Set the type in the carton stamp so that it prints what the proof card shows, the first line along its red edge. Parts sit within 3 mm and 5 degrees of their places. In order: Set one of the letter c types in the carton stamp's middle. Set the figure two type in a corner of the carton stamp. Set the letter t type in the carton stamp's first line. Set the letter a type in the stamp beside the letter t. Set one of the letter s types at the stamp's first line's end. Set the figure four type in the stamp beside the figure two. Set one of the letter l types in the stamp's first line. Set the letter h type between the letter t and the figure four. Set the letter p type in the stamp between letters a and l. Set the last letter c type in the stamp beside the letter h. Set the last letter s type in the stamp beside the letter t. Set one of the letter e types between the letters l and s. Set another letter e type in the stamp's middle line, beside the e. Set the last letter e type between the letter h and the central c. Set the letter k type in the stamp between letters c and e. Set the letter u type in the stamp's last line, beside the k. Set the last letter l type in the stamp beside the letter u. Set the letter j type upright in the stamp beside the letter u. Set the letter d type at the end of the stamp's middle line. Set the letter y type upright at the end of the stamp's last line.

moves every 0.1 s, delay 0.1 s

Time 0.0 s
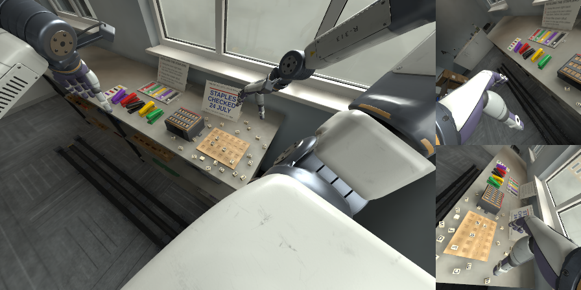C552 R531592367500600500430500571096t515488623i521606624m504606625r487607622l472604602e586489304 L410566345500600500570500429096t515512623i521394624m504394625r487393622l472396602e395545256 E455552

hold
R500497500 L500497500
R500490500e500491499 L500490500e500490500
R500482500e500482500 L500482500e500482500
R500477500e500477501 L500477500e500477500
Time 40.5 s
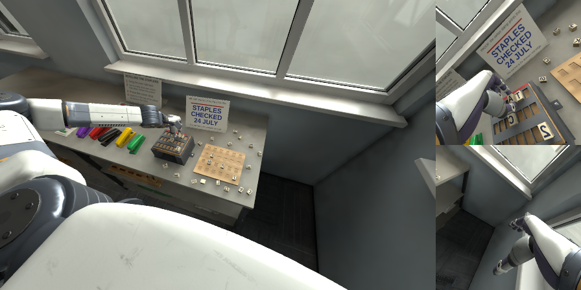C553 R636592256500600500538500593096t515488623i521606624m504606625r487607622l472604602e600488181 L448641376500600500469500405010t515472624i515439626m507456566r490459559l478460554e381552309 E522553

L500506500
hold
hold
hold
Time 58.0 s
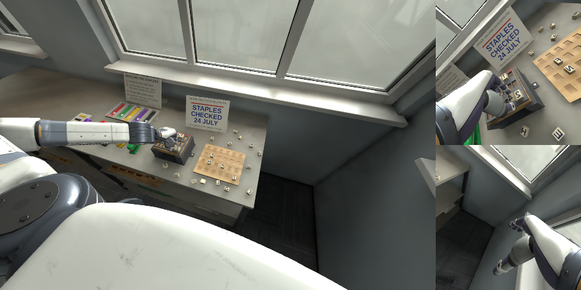C553 R636592256500600500538500593096t515488623i521606624m504606625r487607622l472604602e600488181 L445641355500600499468500405007t516470624i516439625m507456566r490459559l479459554e373554296 E522553

L500505500
hold
L500501500
hold
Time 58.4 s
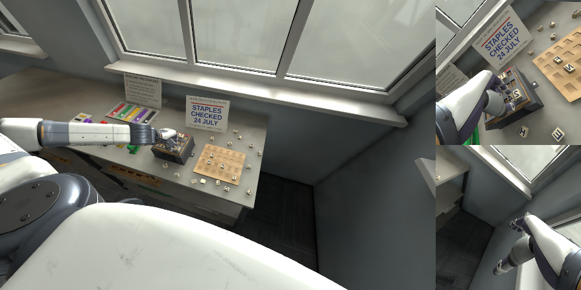C553 R636592256500600500538500593096t515488623i521606624m504606625r487607622l472604602e600488181 L446642355500600499468500405008t515470625i516438625m507456566r490459559l479459554e373554297 E522553

hold
Lt500497499i500503499
Lt500499500i500501500
Lt500502500i500499500
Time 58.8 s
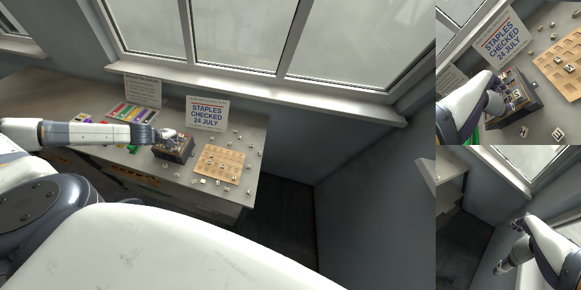C553 R636592256500600500538500593096t515488623i521606624m504606625r487607622l472604602e600488181 L446642355500600500468500405009t515471625i515437626m507456566r490459559l479459554e373554297 E522553

Lt500504500i500497500
Lt500506500i500495500m500500502r500500502l500500501
Lt500504500i500495500m500499503r500501504
Lt500501500m500499504r500501505l500501502
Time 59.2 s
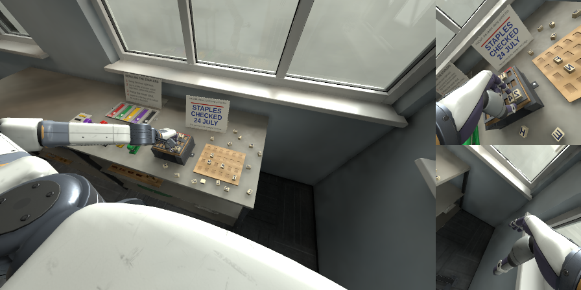C553 R636592256500600500538500593096t515488623i521606624m504606625r487607622l472604602e600488181 L446642355500600500468500405016t515475625i516433626m507456567r490459561l479459554e373554297 E522553

Lm500499503
L500499500r500500502l500500502
Li499501500m499500502r500500502l500500502
L500493499500501500500
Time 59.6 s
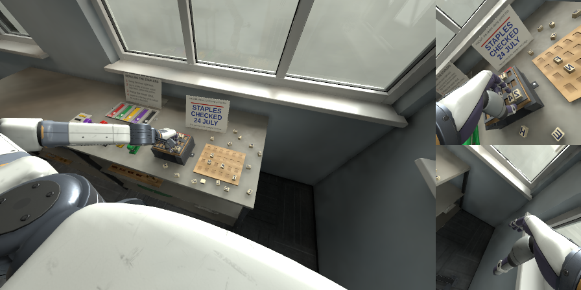C553 R636592256500600500538500593096t515488623i521606624m504606625r487607622l472604602e600488181 L445642355500600499468500405018t515476625i515430626m507455571r490460565l478460556e373554297 E522553

L501483498500502500500m500500502l500500502
L513479491500508500500
L532486479500517500500m500500501l501501502
L547497469500527500500m500501501
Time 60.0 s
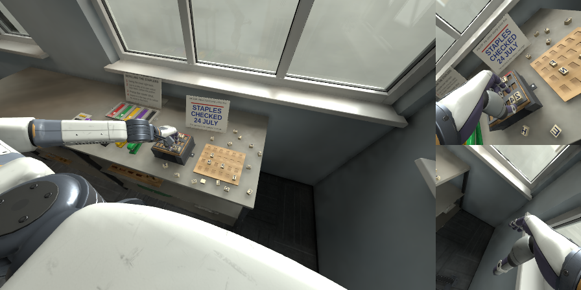C553 R636592257500600500538500593096t515488623i521606624m504606625r487607622l472604602e600488181 L449636353500600500461500408017t515476625i515431626m506455573r490460566l478460559e372553294 E522553

L554508464500535500500
L556515463500539500500m500501501e519508533
L556519462500541500500e527507541
L556520463500541499500
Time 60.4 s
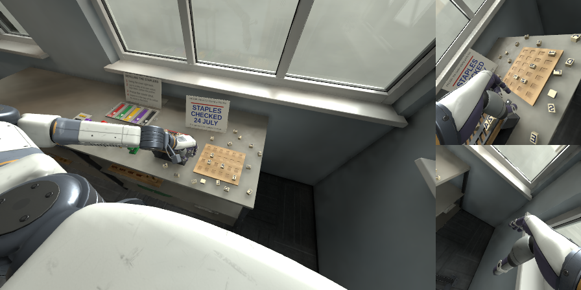C553 R636592257500600500538500593096t515488623i521606624m504606625r487607622l472604602e600488181 L471639338499600500421500438017t515476625i515431626m506457574r490460566l479461560e377556304 E522553

L555521464500540499500
L551521466500535500500
L544521471500528500500
L531520479499518500500
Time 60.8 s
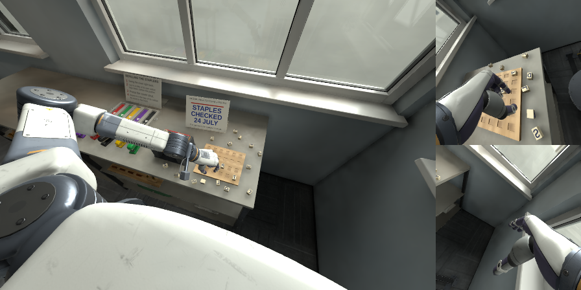C553 R636592256500600500538500593096t515488623i521606624m504606625r487607622l472604602e600488181 L492648323499600501401500487017t515476625i515431626m506457574r490460566l479461560e394560322 E522553

L518518487499510499500
L507513494500504499500
hold
L500502500
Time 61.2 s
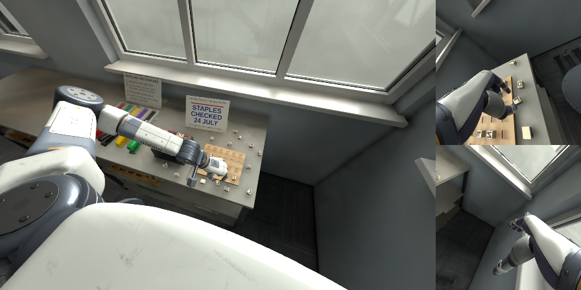C553 R636592256500600500538500593096t515488623i521606624m504606625r487607622l472604602e600488181 L499654318500600500400500501017t515476625i515431626m506457574r490460566l479461560e405564330 E522553

hold
hold
L500505500t500496499i500505499r500500499
L500510500t500493498i501508498m500500497r500500497l500500498
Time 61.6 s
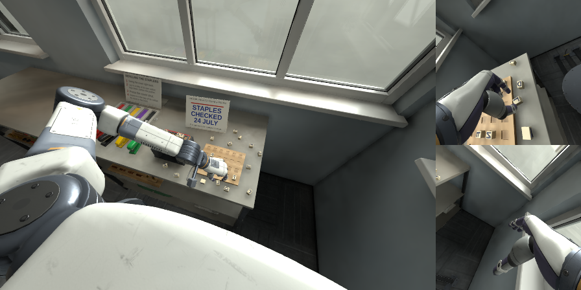C553 R636592256500600500538500593096t515488623i521606624m504606625r487607622l472604602e600488181 L499655318500600500400500500016t515475625i515432626m506457574r490460566l479461560e405565330 E522553

L500515500t500497499i500504499m500499500r499500500l500499500
L500517500t501496499i501504499m500500499r500499498l500499498
L500515500t500498500m500500497r500500497l500500498
L500510500r500500497l500500497
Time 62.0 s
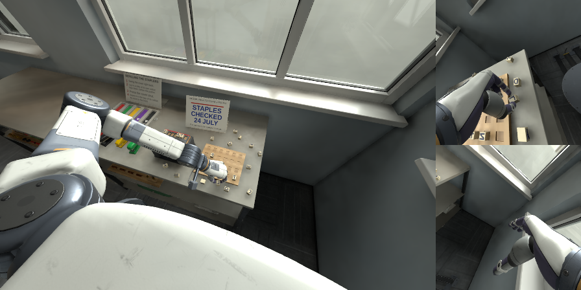C553 R636592256500600500538500593096t515488623i521606624m504606625r487607622l472604602e600488181 L499660318500600500400500500009t515470623i515437624m507456573r490460565l479460559e406568330 E522553

L500505500t500498500m500500497r500500497l500500498
Lt500504501i499495501m500500502r500499503l500500502
Li499494502m500499503l501501503
Lm500499503
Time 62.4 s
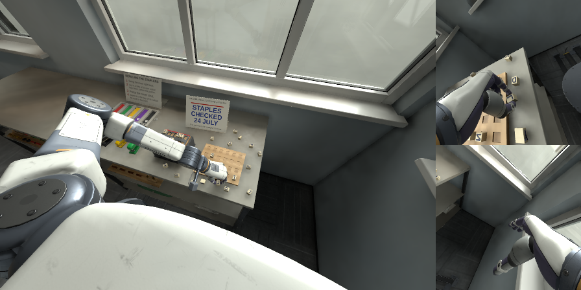C553 R636592257500600500538500593096t515488623i521606624m504606625r487607622l472604602e600488181 L499663318500600500400500500009t515470624i516437625m507457571r490459563l479461557e407570330 E522553

Lt500496500i500503500m500500503r500501502l500500502
Lt500495500i500506499r500501501
Lt500495500i501506500
Lt500496500i501504500
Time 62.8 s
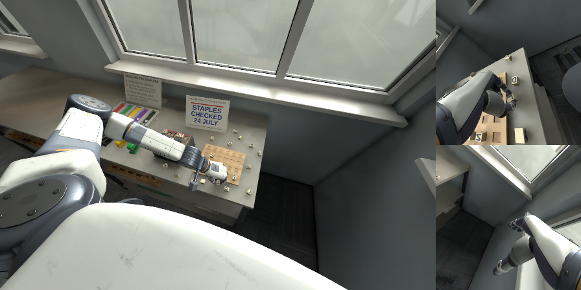C553 R636592256500600500538500593096t515488623i521606624m504606625r487607622l472604602e600488181 L499663318500600500400500500006t515468624i515438625m507456574r490460566l479461560e407570329 E522553

Lt500499500i500501500
Lt500497499i500504499m500500499r500500499l500500499
L500499500t500495498i500505498m500500497r500500497l501500497e503495503
L498490502500501500500t500494498i501507498e501486504
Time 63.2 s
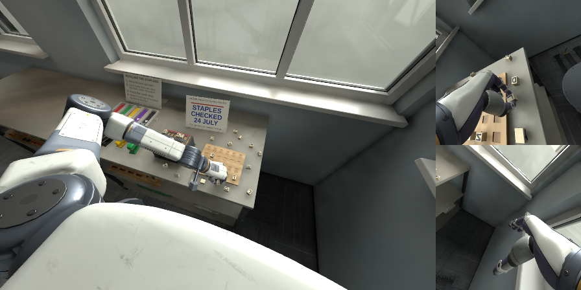C553 R636592256500600500538500593096t515488623i521606624m504606625r487607622l472604602e600488181 L499663318500600500400500500005t515467624i516439626m507456574r490460566l478461559e407570329 E522553

L495480506m500500497r500500497l501500497e496477503
L484474515500503501500m500500497r500500497e488465500
L475473524500504501500i501505499m500500497l500500498e486458497
L471476529500504500500m500500497r500499498l500499498e485460494
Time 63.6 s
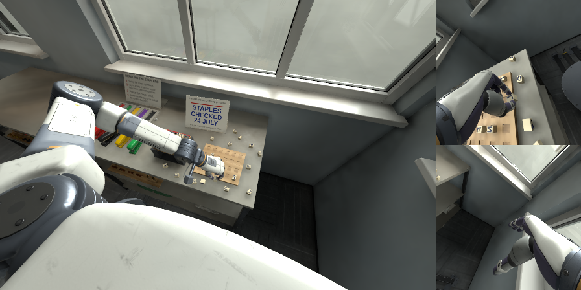C553 R636592256500600500538500593096t515488623i521606624m504606625r487607622l472604602e600488181 L496656321500600500400500503004t515467624i516440625m507456570r490460562l479461556e405561330 E522553

L472481529500503500500e481475489
L474485527500503500500e475493482
L470485529499505500500t501495499m500500499r499499499l500499499e469509474
L462483536499507500500e469511472
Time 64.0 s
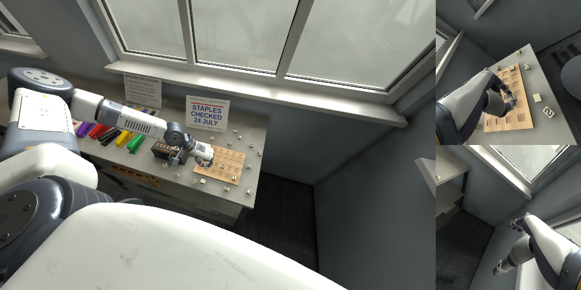C553 R636592256500600500538500593096t515488623i521606624m504606625r487607622l472604602e599488181 L484647334500600501400500508004t515467624i516440626m507456567r491459560l479460554e396551325 E522553

L456482541500508500500
L455481544500508500500
L456482544500508500500
L456482545500507500500
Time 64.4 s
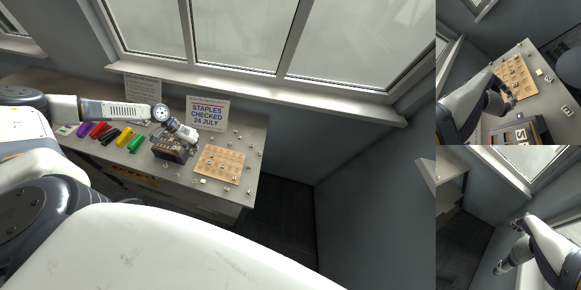C553 R636592257500600500538500593096t515488623i521606624m504606625r487607622l472604602e600488181 L466639351500600500402500518004t515467624i516440626m507456567r490459559l478459554e386554316 E522553

L456483544500507501500
L456485544500507501500e507497508
L459491541500506501500e511498512
L464498536500504501500e513500513
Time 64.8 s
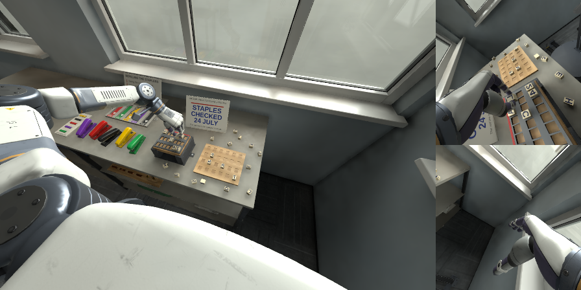C553 R636592257500600500538500593096t515488623i521606624m504606625r487607622l472604602e600488181 L448633369501600500404501528004t515467624i516440626m507456567r490459559l478459554e386554315 E522553

L474506526500503501500
L486512514
L494513505
L499507501
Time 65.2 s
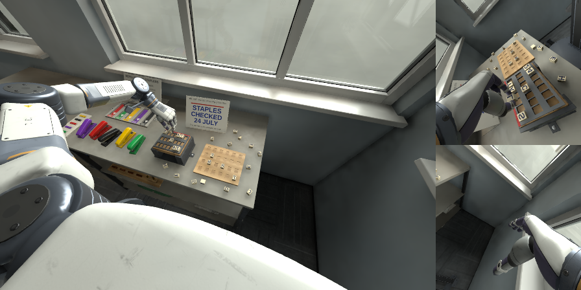C553 R636592256500600500538500593096t515488623i521606624m504606625r487607622l472604602e600488181 L438636378500600500405500531004t515467624i516440626m507456567r490459559l478459554e391555320 E522553

hold
L500500500
hold
L500503501
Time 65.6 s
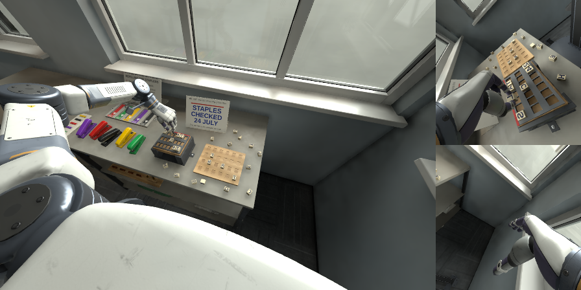C553 R636592256500600500538500593096t515488623i521606624m504606625r487607622l472604602e600488181 L438637378500600500405500531004t515467624i516440626m507456567r490459559l478459554e391556321 E522553

L499508501500499499500
L499510500500498498500
L500508500
L500505500
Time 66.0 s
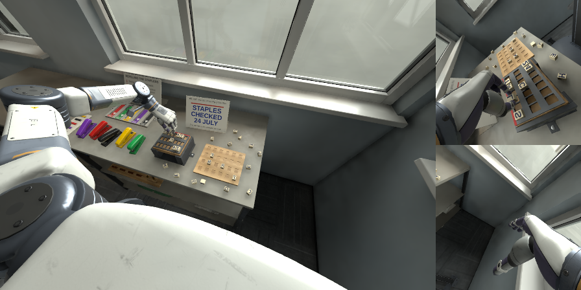C553 R636592256500600500538500593096t515488623i521606624m504606625r487607622l472604602e600488181 L438640379501600500405501530004t515467624i516440626m507456567r490459559l478459554e392557321 E522553

L500504500
L500505500
L501505500
L500505500
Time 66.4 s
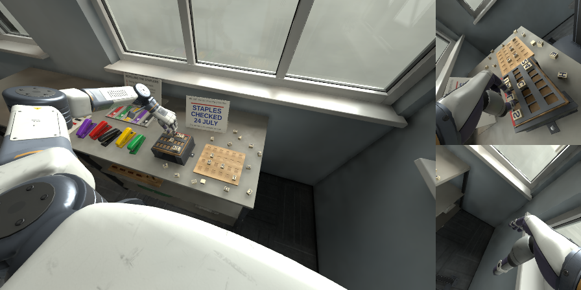C553 R636592257500600500538500593096t515488623i521606624m504606625r487607622l472604602e600488181 L438642379502600500404501530004t515467624i516440626m507456567r490459559l478459554e392558321 E522553

hold
Lt502495499i500506498
hold
hold
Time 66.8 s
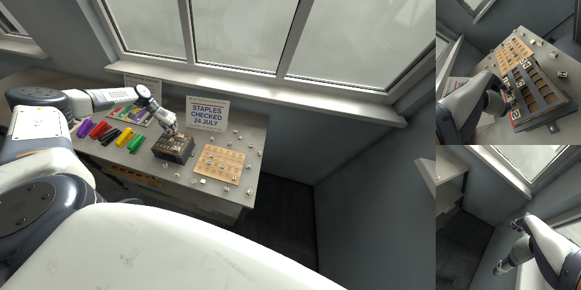C553 R636592256500600500538500593096t515488623i521606624m504606625r487607622l472604602e600488181 L438643379502600500404502530004t516467624i516440625m507456567r490459559l478459554e392558321 E522553

Lt500497499i500503499
Lt499500500i500499500
Lt500502500i500498500
L500499500t500503500i500497500
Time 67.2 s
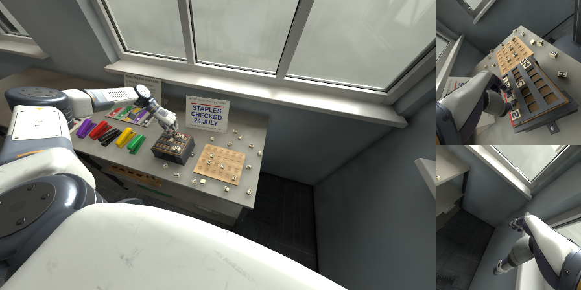C553 R636592256500600500538500593096t515488623i521606624m504606625r487607622l472604602e600488181 L438643379502600500404501530006t516468624i515439626m507456567r490459559l478459554e392558321 E522553

hold
Lt500501500i500497500m500500501r500500501l500500501
Lm500501503r500500502l500502503
Li500499500m500502504r500500503
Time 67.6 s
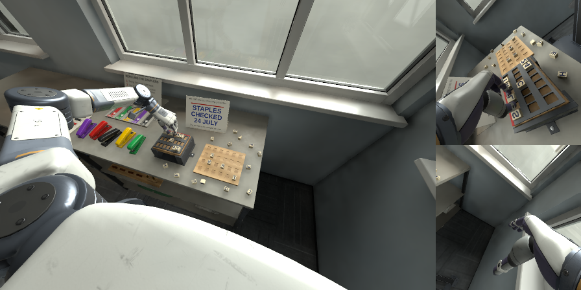C553 R636592256500600500538500593096t515488623i521606624m504606625r487607622l472604602e600488181 L438642379502600500404501530010t516470624i516436625m507456567r490459560l478459554e392558321 E522553

L500494499m500501504r500499503l501501504
L500485497500501500500r500500502l501501502
L497479485503507499500m499500502r500500502l501500502
L492482464507516497500m499500502r500500502
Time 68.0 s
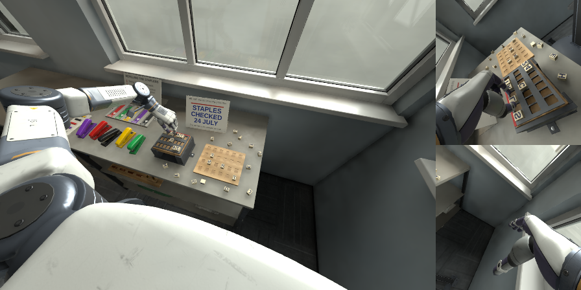C553 R636592256500600500538500593096t515488623i521606624m504606625r487607622l472604602e600488181 L438639378502600501405501531009t516470624i516435625m507457572r490459563l479461558e391557320 E522553

L488487446511525495500m500499502r500500502l500500501
L485493437513532492500r500501501l500500501
L485507438514535490500m500499501r500501501
L487525446512535488500
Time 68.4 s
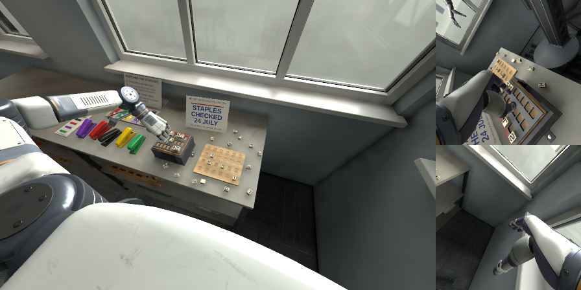C553 R636592257500600500538500593096t515488623i521606624m504606625r487607622l472604602e600488181 L434634357513598515423501564009t516470624i516435625m507457574r490459565l479461559e378554306 E522553

L490539460509532488500
L493544478506526490500t499500500
L496540490504517493500
L499529497502509496500e509505516
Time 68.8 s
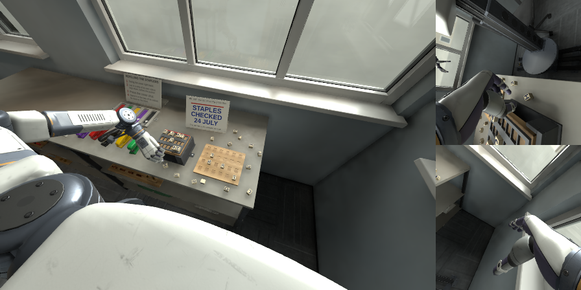C553 R636592257500600500538500593096t515488623i521606624m504606625r487607622l472604602e600488181 L431649343534592517455500589010t515470624i516435625m506457574r490460566l479461560e375555300 E522553

L500517499501504499500
L500506501
hold
L500500500
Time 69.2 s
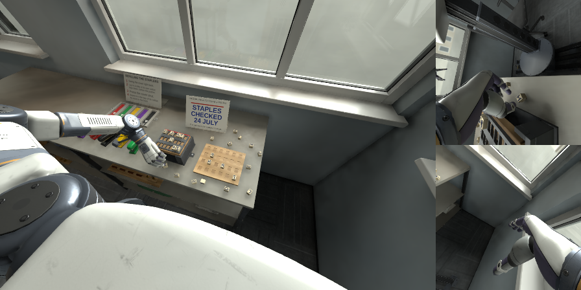C553 R636592257500600500538500593096t515488623i521606624m504606625r487607622l472604602e600488181 L431655342537591517460500592010t515470624i516435625m506457574r490460566l479461560e378557305 E522553

hold
L500505500t500502500i499499500
L500515500500501500500
L500520499
L500519500
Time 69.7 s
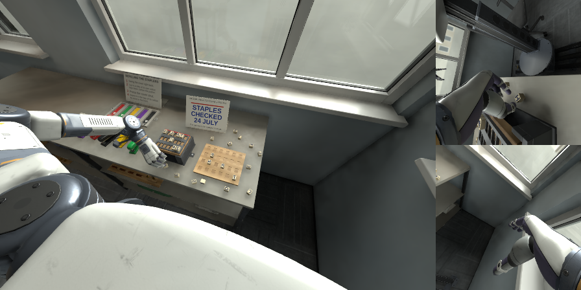C553 R636592257500600500538500593096t515488623i521606624m504606625r487607622l472604602e600488181 L431657342537591516460500592011t515472624i515435625m506457574r490460566l479461560e379557306 E522553

L500512500
L500506500500500500500
hold
hold
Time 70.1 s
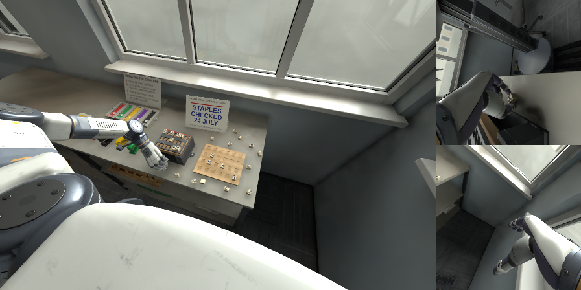C553 R636592256500600500538500593096t515488623i521606624m504606625r487607622l472604602e600488181 L431663342537591516461500592012t515472624i515434626m506456574r490460566l479461560e381560309 E522553

hold
Lt501495500i501505500
hold
Lt500495500i500506500
Lt500496500i500505500
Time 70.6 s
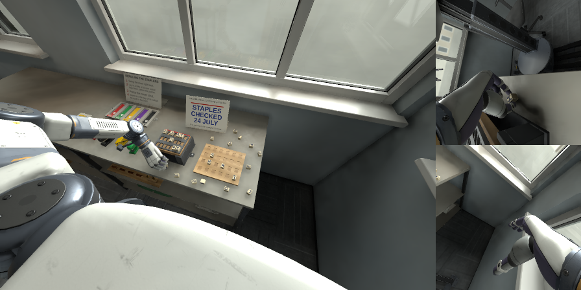C553 R636592256500600500538500593096t515488623i521606624m504606625r487607622l472604602e600488181 L431663342537591516461500592007t515469624i516438626m506456574r490460566l479461560e381560309 E522553

Lt500499500i500502500
Lt501495498i501506498m500500498r500500499l500500499
L500494500m500500497r500500497l501500497
L500483500t500492498i501507498m500500497
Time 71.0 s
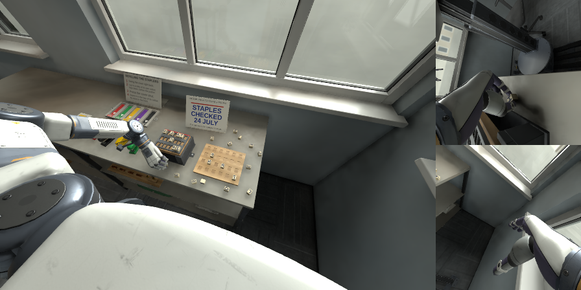C553 R636592257500600500538500593096t515488623i521606624m504606625r487607622l472604602e600488181 L431663342537591516461500592005t515468625i516440626m506456574r490460566l479461559e381560309 E522553

L501467502m500500497r500500497l501500497
L502452503m500500497r500500497
L504450505500497500500t501493499m500500497l500499498
L506460506500492500500
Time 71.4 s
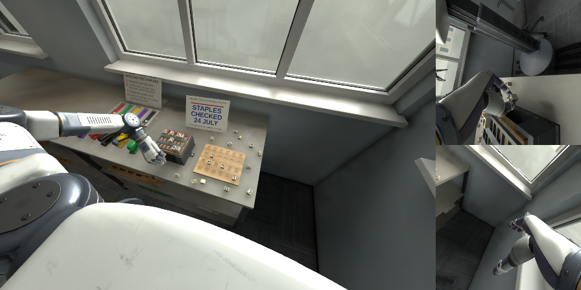C553 R636592256500600500538500593096t515488623i521606624m504606625r487607622l472604602e600488181 L431653342537591516461500592004t515467624i516440626m506456570r490460562l479461556e377556303 E522553

L506474506499481500500m500500498r500499498l500499499
L506483505499469500500
L506487504500460499500
L507488504501457499500
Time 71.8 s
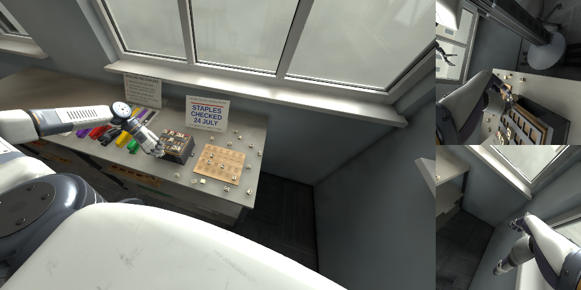C553 R636592256500600500538500593096t515488623i521606624m504606625r487607622l472604602e600488181 L433638345531592525439500579004t515467625i516440626m507456567r490459560l479460554e371553294 E522553

L507490504500456499500
L508493505500456500500
L507495506500460500500
L506496505501470499500
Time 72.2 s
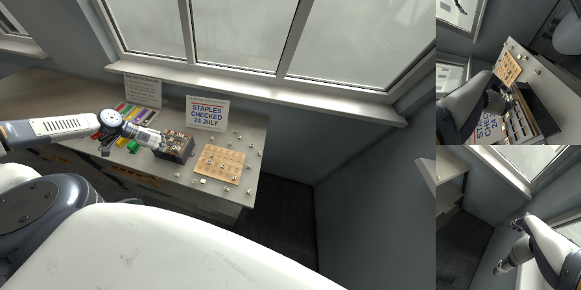C553 R636592257500600500538500593096t515488623i521606624m504606625r487607622l472604602e600488181 L435634348511592538404499529004t515467625i516440626m507456567r490459559l479460554e367550282 E522553

L505497503501478499500
L504498503500482500500
L504499503500482500500
L504499503500482500500e499501500
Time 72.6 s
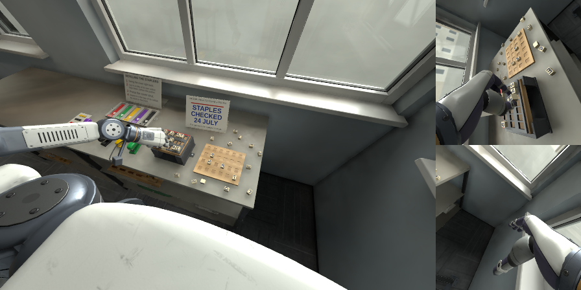C553 R636592257500600500538500593096t515488623i521606624m504606625r487607622l472604602e600488181 L437633349497591540400500494004t515467625i516440626m507456567r490459559l479460554e366547279 E522553

L505499503500482500500e498508499
L504498504500481500500e498511499
L504499504500481500500
L503499504500481500500
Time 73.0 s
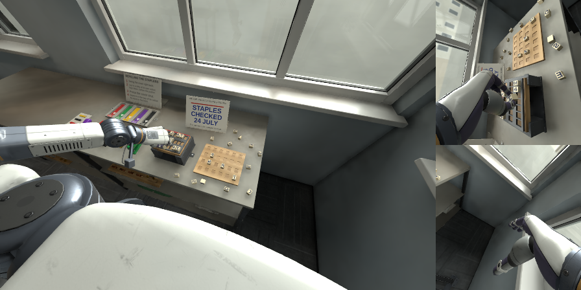C553 R636592256500600500538500593096t515488623i521606624m504606625r487607622l472604602e600488181 L438632351487592538405499468004t515467625i516440626m507456567r490459559l479460554e366549279 E522553

L505500505500477500500
L506500506500470500500
L507499509501464500500
L507499511501459500500
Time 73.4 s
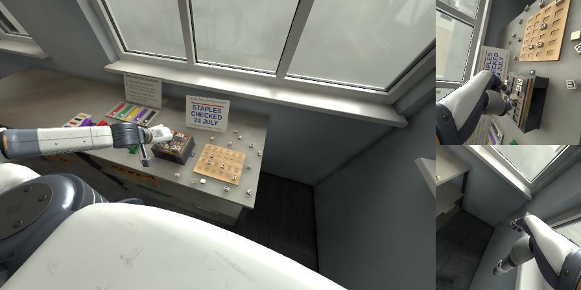C553 R636592257500600500538500593096t515488623i521606624m504606625r487607622l472604602e600488181 L440632352475592531421499439004t515467625i516440626m507456567r490459559l479460554e368552285 E522553

L508500511501456500500e528504559
L508501511500455500500e538502563
L507501511500455501500e543499561
L507501511499454501500
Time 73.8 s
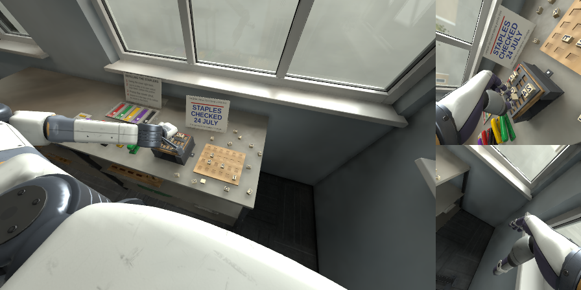C553 R636592256500600500538500593096t515488623i521606624m504606625r487607622l472604602e600488181 L442632356463592513469501405004t515467625i516440626m507456567r490459559l479460554e378553306 E522553

L507501511499454501500
L507503510499455501500
L507503511499454501500
L507503511499454500500e537510525
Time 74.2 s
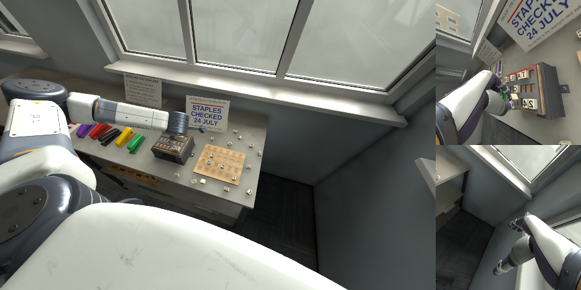C553 R636592256500600500538500593096t515488623i521606624m504606625r487607622l472604602e600488181 L444632360462592488531501405004t515467625i516440626m507456567r490459559l479460554e395555324 E522553

L507504511499455500500e533509520
L506505511499457500500e532502518
L506507510499461500500e530494516
L504507507500472500500e522494511
